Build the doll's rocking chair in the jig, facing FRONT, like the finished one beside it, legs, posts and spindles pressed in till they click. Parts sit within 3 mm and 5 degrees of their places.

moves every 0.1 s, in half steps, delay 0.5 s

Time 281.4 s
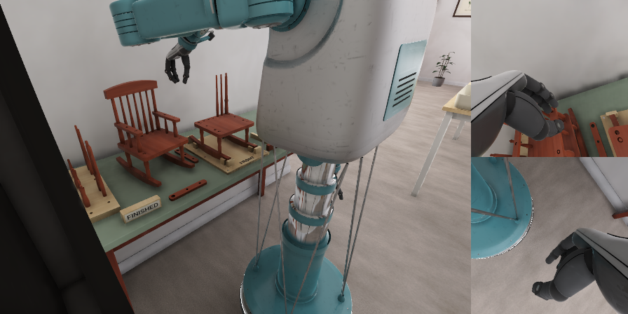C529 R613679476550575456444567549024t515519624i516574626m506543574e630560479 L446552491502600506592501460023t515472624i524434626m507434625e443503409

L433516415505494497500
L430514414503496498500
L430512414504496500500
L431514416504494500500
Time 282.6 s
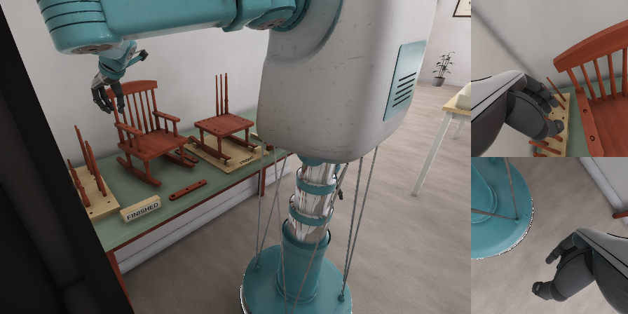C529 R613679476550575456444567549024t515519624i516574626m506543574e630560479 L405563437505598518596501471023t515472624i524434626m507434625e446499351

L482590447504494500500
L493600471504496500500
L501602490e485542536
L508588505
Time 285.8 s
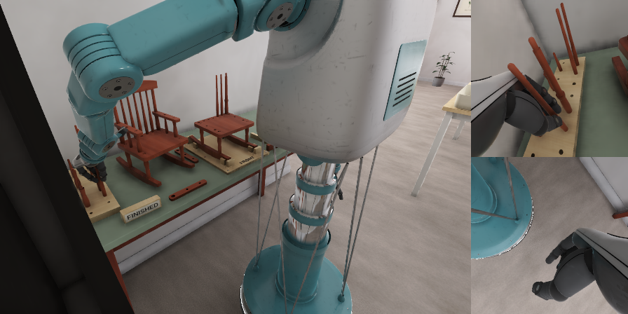C529 R613679476550575456444567549024t515519624i516574626m506543574e630560479 L393611415506596528598500480003t515464624i524448625m506444625e448516356

L501476502
L504452502
L518430502501502502500
L537424505501504502500
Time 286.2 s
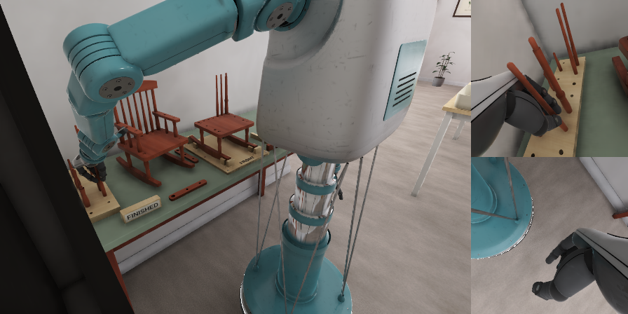C529 R613679476550575456444567549024t515519624i516574626m506543574e630560479 L393611415506596528598500480002t515464624i524449625m507444626e448516356

L563432512502506503500
L586450518502508503500
L602470522502508503500
L608484523503508505500
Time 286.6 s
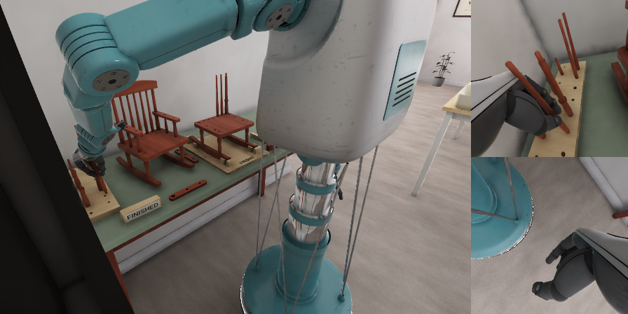C529 R613679476550575456444567549024t515519624i516574626m506543574e630560479 L394604416505596528598501480002t516464624i524449625m507445626e448513353

L607494526505508504500
L606496531504508502500t500491498m499506497
L603494541502508503500
L598490551502506503500e489528526
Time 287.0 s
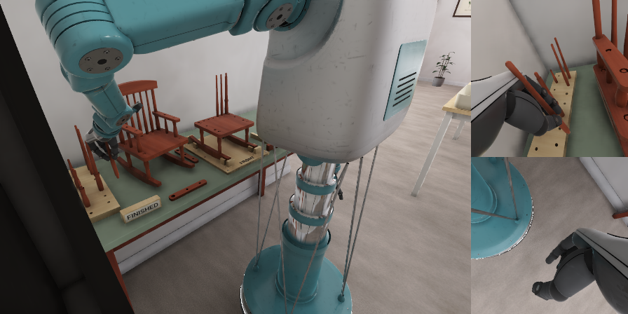C529 R613679476550575456444567549024t515519624i516574626m506543574e630560479 L408591418504596529597504475002t516464624i524449625m507445626e451504344

L586486563501506502500
L573480576501506502500
L563478586
L551472593501504502500
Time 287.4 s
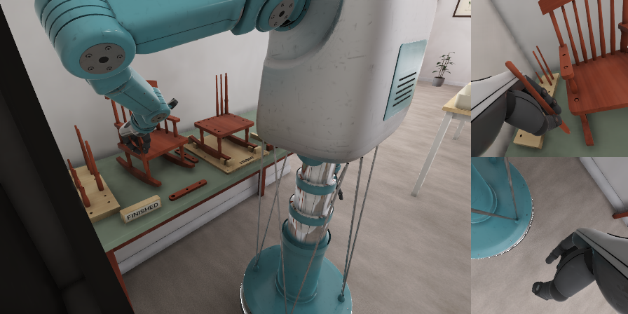C529 R613679476550575456444567549024t515519624i516574626m506543574e630560479 L431589424502595532595508470001t516463624i524449625m506445626e452504341

L546468597501504502500
L546466597501504502500e487542594
L545462595502506503500e490534599
L544462593502508503500e499530598
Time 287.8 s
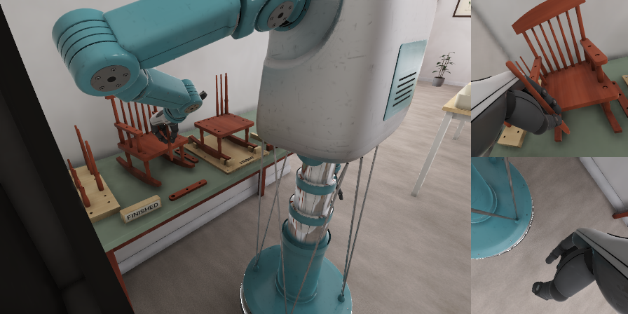C529 R613679476550575456444567549024t515519624i516574626m506543574e630560479 L448586438502594533594510467001t516463624i524449625m506445626e450512349

L542462594503508505500t499492497e505526599
L541464597503508505500e509518602
L538472599503506505500e516516602
L533482603504506502500e522512600
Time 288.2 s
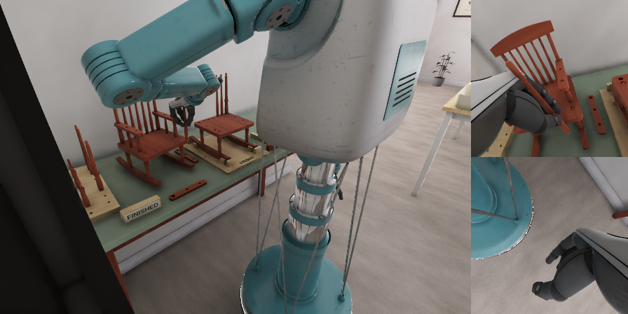C529 R613679476550575456444567549024t515519624i516574626m506543574e630560479 L458579458501594533593511464001t516463624i524449625m506445626e447523367

L530494605504504502500e529510596
L524502606502504503500e534506593
L519512607e539504587
L514518603503502501500e543504582
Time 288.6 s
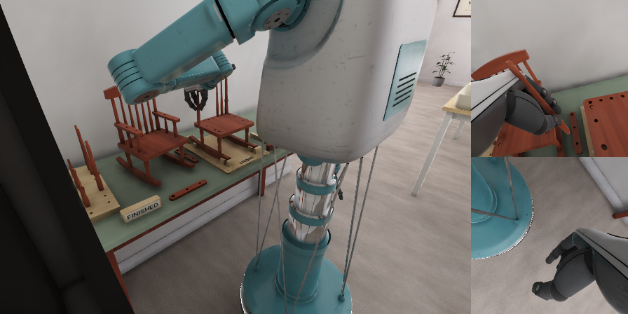C529 R613679476550575456444567549024t515519624i516574626m506543574e630560479 L467571479500594535590515459001t515463624i524449625m506445626e448528388

L510520589e541502567
L507516569
L503510538
hold
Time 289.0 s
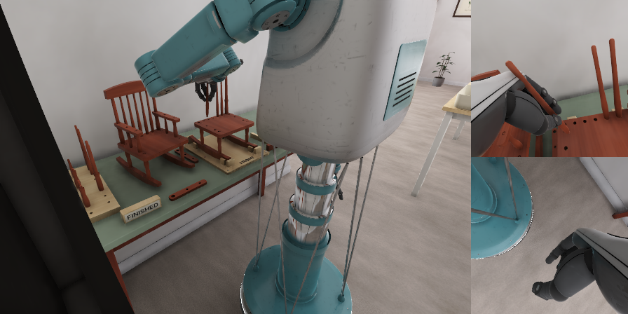C529 R613679476550575456444567549024t515519624i516574626m506543574e630560479 L473571501499593536588518457001t515463624i524449625m506445626e454530409

L497502499
hold
hold
hold
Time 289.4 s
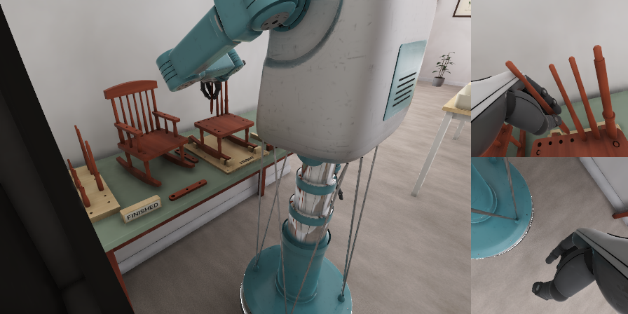C529 R613679476550575456444567549024t515519624i516574626m506543574e630560479 L475574518499593537588518456001t515463624i524449625m506445626e462530424

L512512490500500504500
L521522481502498511500
L516522485501498509500
L506512494
L502506499t498491497
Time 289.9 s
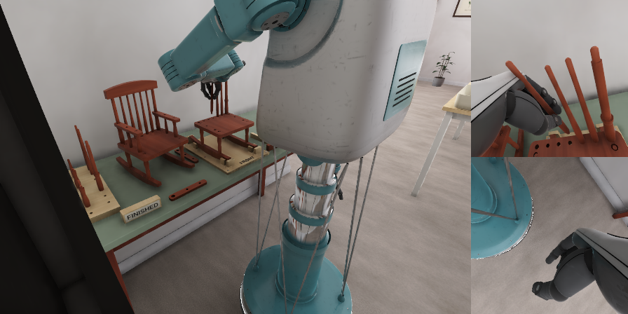C529 R613679476550575456444567549024t515519624i516574626m506543574e630560479 L475574519499593537588518456001t515463624i524449625m506445626e463531425

L503504498
L502504496
hold
L497502502494500494500
